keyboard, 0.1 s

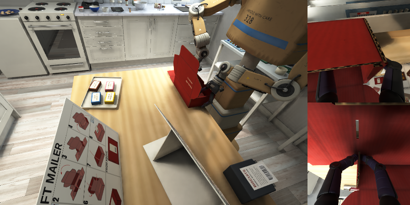R 241 605 847, -37 92 -8, 23 0 -97, 0, tips 0 -8 146, 0 7 147. L 325 604 638, -43 87 -22, 28 -11 -95, 56, tips 0 38 146, 0 -34 145. Base. Camera 1465, 5 70 71, 100 -6 0

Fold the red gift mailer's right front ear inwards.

R> d2 r5 w1 q1 z5 thumb 0 -3 0 index 0 3 0 L> z9 index 0 -1 1
